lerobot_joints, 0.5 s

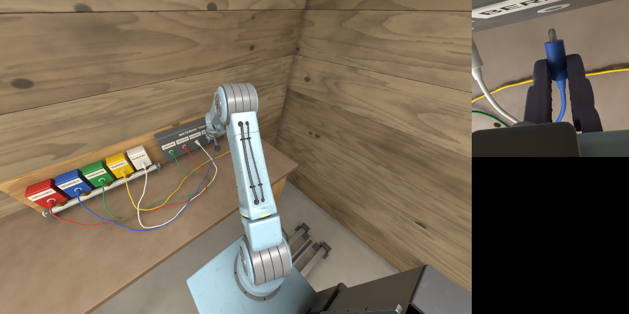R joints 22 39 6 95 6 25 -35, 664 -171 109, 45 0 -89, 0 -100 0, 13. Torso joints 492. Base. Camera 6 135 664, 58 -43 -69, -60 -80 0
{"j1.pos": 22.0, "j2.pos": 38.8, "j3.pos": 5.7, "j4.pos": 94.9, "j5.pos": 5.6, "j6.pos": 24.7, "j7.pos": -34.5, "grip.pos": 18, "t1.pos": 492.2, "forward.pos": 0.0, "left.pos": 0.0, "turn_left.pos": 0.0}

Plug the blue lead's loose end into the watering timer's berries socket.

{"j1.pos": 20.7, "j2.pos": 41.5, "j3.pos": 4.5, "j4.pos": 88.7, "j5.pos": 4.1, "j6.pos": 28.7, "j7.pos": -34.4, "grip.pos": 0, "t1.pos": 492.2, "forward.pos": 0.0, "left.pos": 0.1, "turn_left.pos": 0.0}
